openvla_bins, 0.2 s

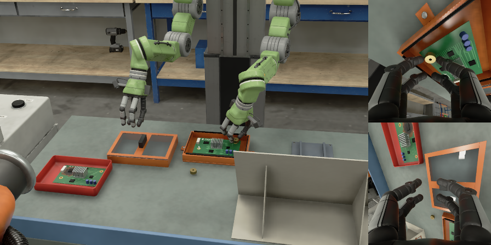R -182 -1 1574, -15 99 8, 30 -3 95, 29, tips 19 -23 147, 18 22 146, -18 22 146, -18 -22 146. L 175 43 1635, -17 69 70, -76 36 -54, 23, tips 18 20 147, 18 -19 147, -18 -12 144, -18 12 144. Base. Camera 917, -5 -86 -50

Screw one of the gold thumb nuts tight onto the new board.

128 128 128 128 128 128 58 128 128 128 128 128 128 128 128 128 128 128 128 128 122 124 129 119 118 62 128 130 128 128 126 128 128 122 129 128 134 129 128 128 128
